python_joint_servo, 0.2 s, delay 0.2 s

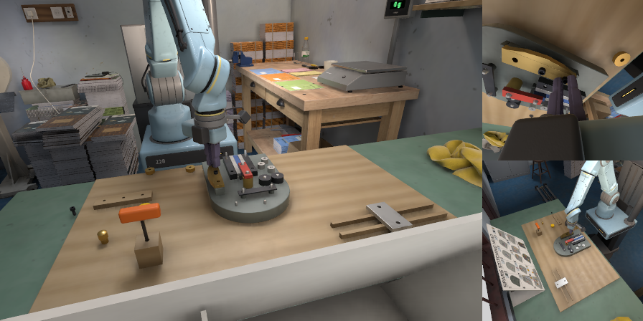R joints -8 26 7 122 -15 36 62, 463 102 76, 0 0 -100, -79 -62 0, 8. Torso joints 506. Camera 1021 46 349, -88 19 -44, 23 97 -4
arm.servo_j([-0.146, 0.461, 0.124, 2.137, -0.263, 0.635, 1.084])
arm.gripper.move(0.008)
torso.move(0.506)

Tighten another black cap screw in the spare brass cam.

arm.servo_j([-0.354, 0.463, -0.147, 2.135, -0.035, 0.640, 1.789])
arm.gripper.move(0.000)
